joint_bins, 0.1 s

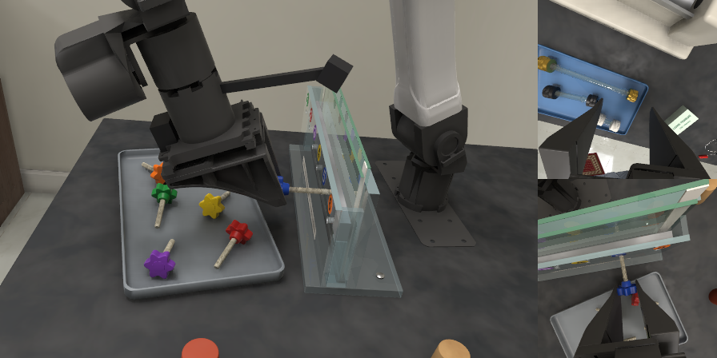R joints 15 21 98 82 83 18, 275 -209 75, -37 2 -93, 8 100 -1, 26. L joints 1 28 73 82 91 4, 398 294 108, -6 1 -100, -7 100 1, 75. Camera 360 215 357, -15 -83 -53, -99 12 9

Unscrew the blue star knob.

117 124 135 122 108 109 55 128 128 128 128 128 128 255
